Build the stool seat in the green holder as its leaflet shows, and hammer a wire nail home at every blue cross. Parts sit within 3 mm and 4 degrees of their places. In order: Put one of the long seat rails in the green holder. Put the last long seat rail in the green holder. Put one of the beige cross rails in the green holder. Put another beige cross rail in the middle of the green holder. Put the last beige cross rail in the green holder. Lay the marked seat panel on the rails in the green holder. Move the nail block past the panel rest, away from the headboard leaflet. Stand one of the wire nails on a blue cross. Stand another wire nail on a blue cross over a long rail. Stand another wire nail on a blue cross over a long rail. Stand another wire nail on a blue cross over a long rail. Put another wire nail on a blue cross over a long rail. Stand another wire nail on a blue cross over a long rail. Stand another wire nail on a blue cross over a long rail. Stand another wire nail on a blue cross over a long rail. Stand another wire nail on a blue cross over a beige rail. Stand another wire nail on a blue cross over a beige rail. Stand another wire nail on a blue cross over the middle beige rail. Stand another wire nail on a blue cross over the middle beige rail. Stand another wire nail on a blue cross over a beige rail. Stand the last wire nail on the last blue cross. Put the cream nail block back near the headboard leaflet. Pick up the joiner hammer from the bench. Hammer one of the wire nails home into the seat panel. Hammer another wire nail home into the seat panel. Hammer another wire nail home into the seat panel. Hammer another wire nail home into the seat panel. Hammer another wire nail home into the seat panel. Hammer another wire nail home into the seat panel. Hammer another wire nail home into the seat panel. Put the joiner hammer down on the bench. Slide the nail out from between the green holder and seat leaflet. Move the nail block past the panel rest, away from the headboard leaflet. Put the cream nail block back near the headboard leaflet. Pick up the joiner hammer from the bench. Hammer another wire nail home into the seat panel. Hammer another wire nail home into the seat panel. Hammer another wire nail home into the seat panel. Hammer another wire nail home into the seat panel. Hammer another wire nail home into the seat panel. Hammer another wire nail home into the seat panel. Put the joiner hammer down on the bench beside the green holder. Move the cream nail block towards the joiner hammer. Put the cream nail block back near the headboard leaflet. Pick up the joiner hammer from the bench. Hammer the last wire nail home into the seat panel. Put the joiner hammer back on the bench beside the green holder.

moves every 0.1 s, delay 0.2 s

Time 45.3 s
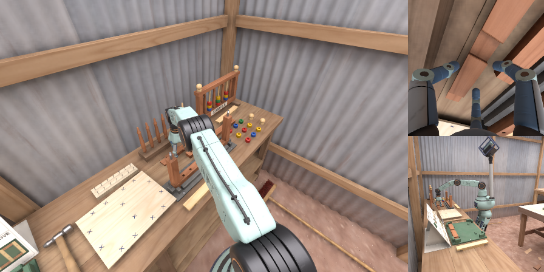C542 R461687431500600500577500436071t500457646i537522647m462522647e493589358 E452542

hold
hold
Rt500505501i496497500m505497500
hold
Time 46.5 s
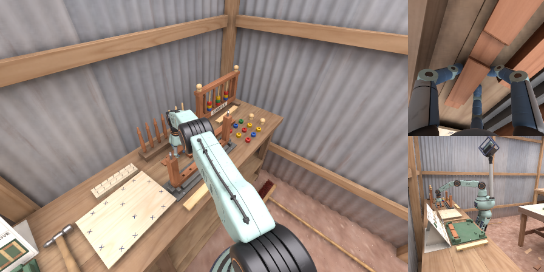C542 R461690431500600500577500436040t500465646i519515643m481516643e493592358 E452542

Ri498487497m501486498
Ri498485497m501485497
hold
Ri499484496m501483496
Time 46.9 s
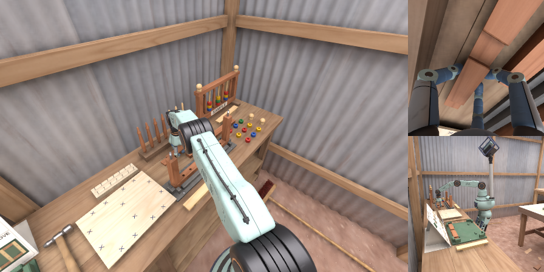C542 R461690431500600500577500436036t500465646i515515642m485515642e493592358 E452542

Rt500522492m500483497
Ri500484496m499483497
hold
Ri502484497m498483497
hold
Rt500523491i503484497m496483497 E502501
E518503
Rt500524491i505483498m495483498 E547507
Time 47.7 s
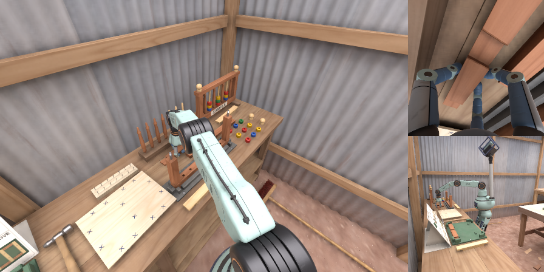C542 R461690431500600500577500436036t500463646i516513642m484513642e493592358 E452542

E581511
E608515
E621517
E615516
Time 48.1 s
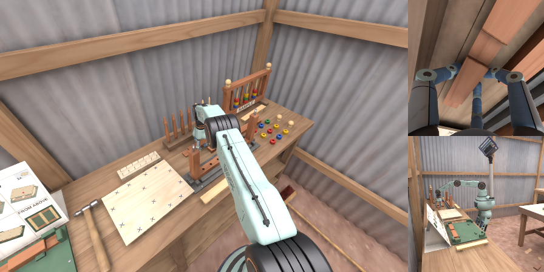C543 R506690435500600500561500421036t500462646i516512643m484512643e521592357 E465544

E592513
E557508
hold
hold
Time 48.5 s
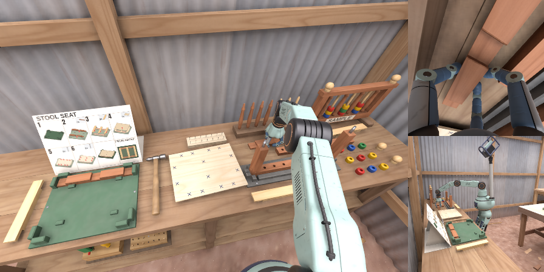C547 R598688411500600500518500402036t500462646i516512643m484512643e577590335 E492548

hold
hold
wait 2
R500491500
R500480500
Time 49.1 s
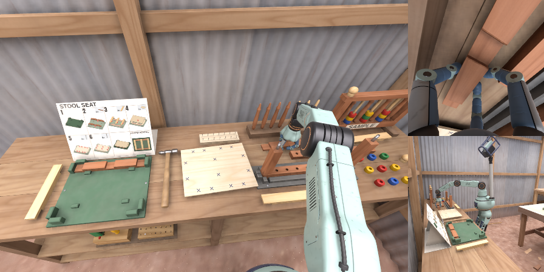C548 R609688405500600500512500401036t500462646i516512643m484512643e583590330 E495548

R500467500
R500458500
R500449500
R499443500
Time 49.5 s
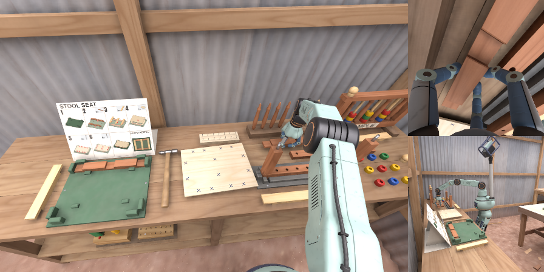C548 R609683405500600500512500401037t500462646i517512643m484512643e582584329 E495548

R496441498499498500500t500526490i504485497m494485498
R490445495499495500500
R475456488499489500500
R460469480500483500500
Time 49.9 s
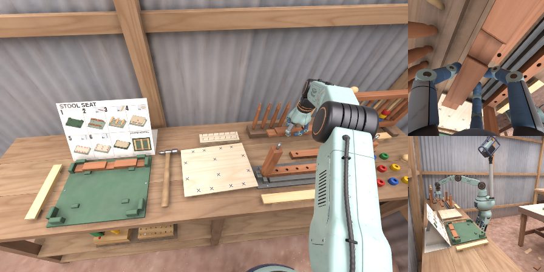C548 R608656405500600500513500401037t500462646i517512643m484512643e581568326 E495548

R451484475500479500500
R448494473500477500500i500484496m499485497
R447499474499476500500
R447499474499476500500
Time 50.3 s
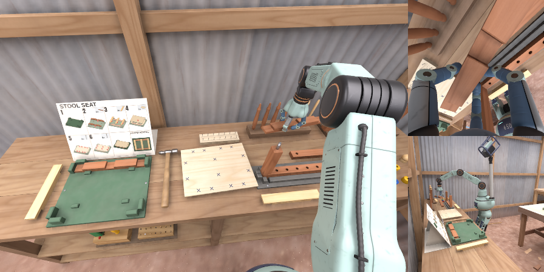C548 R593643398500600501536501407039t500462646i519512644m481512643e572548319 E495548

R448500474500477500500
R447500473500477501500
R448499473499477501500
R447499474499476500500
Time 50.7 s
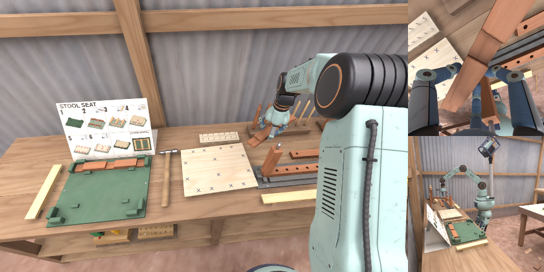C548 R570643385500600501567500425039t500462646i519512644m481512643e560535311 E495548

R447500474500476500500
R447500474500477501500
R447499476500477501500
R446499478500477501500
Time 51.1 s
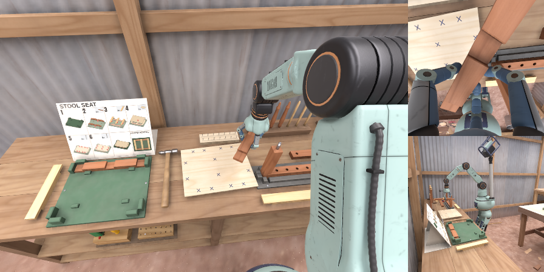C548 R549643375500600500587500450039t500462646i519512644m481512643e549527304 E495548

R446500480499477501500
R445500482499477501500
R443500483500476501500
R444499483500477501500
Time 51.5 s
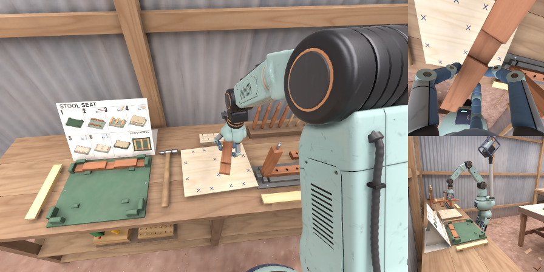C548 R523642363500600500599500488039t500462646i519512644m481512643e540524299 E495548

R444499482500477501500
R444500482500477501500
R444500482500477501500
R444499483500477501500
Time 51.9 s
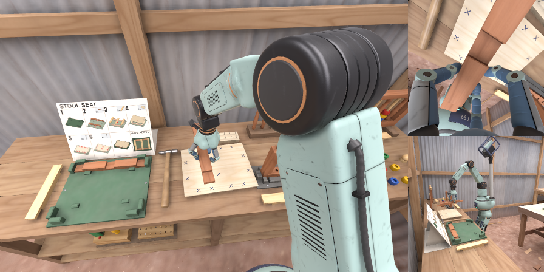C548 R498642355500600500597500524039t500462646i519512644m481512643e529524296 E495548

R444499483500477501500
R444500483500476501500
R444500482500476501500
R444500482500477501500
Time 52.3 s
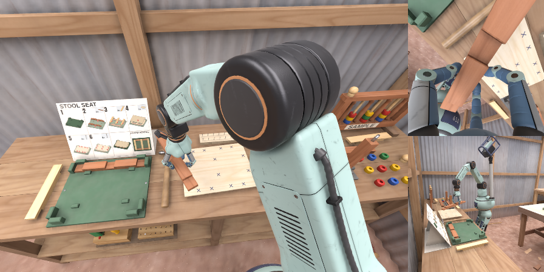C548 R474642347500600500583500556039t500462646i519512644m481512643e518527293 E495548

R444500482499477501500
R445500483499477501500
R444500483500477501500
R444500482500477501500
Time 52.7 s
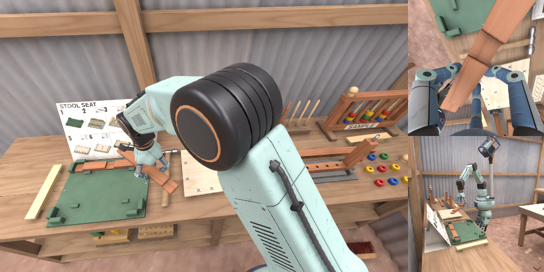C548 R449642339500600499558501582039t500462646i519512644m481512643e505533291 E495548

R445499482500477501500
R444501482500477501500
R446507483500478501500
R449517484500479501500
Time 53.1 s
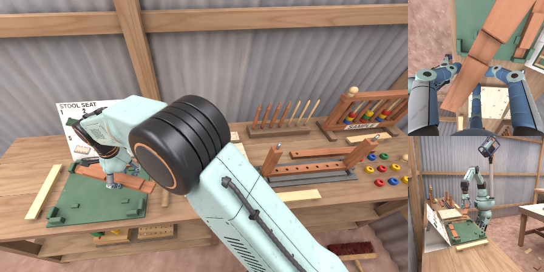C548 R424642330501600499525501597039t500462646i519512644m481512643e491544289 E495548

R461532488500484501500
R474546492500489501500
R488551497500495501500
R497549500
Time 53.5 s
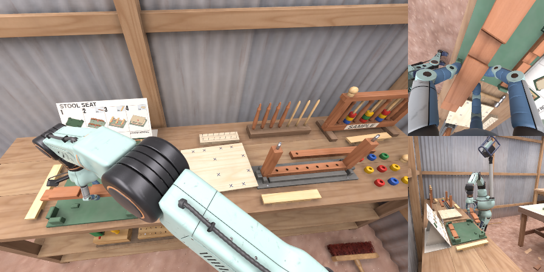C548 R403650323501600499495501600039t500462646i519512644m481512643e477563286 E495548

R501537501
R501526501500500501500
R500513501
R500504500
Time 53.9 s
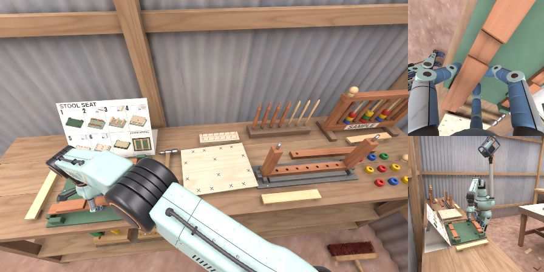C548 R400670322501600499490501600039t500462646i519512644m481512643e472577287 E495548

R500499500500500501500
hold
hold
hold
